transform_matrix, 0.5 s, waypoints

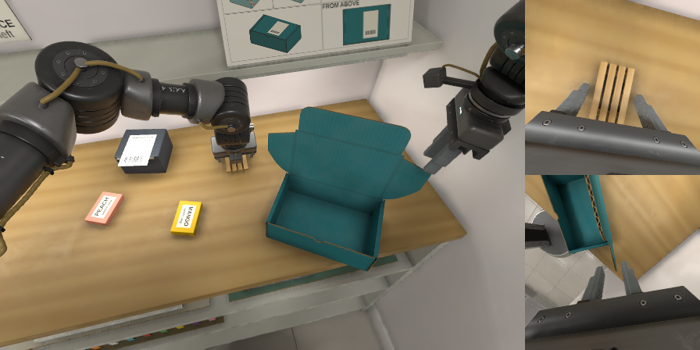R 647 -221 1089, -1 16 -99, 100 2 -1, 31. L 691 221 882, 37 23 -90, 53 -85 0, 82. Base. Camera 226 -60 1471, 57 24 -79, 37 -93 -2
right matrix: -0.016 1.000 -0.008 0.647 0.988 0.017 0.155 -0.221 0.155 -0.005 -0.988 1.089; gripper: 0.031
left matrix: 0.760 0.533 0.371 0.691 0.480 -0.846 0.232 0.221 0.438 0.002 -0.899 0.882; gripper: 0.082
base: 0.000 0.000 0.000

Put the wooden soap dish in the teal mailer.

right matrix: -0.016 1.000 -0.007 0.646 0.988 0.017 0.156 -0.222 0.156 -0.005 -0.988 1.089
left matrix: 0.758 0.533 0.376 0.693 0.480 -0.846 0.232 0.223 0.442 0.005 -0.897 0.875; gripper: 0.056
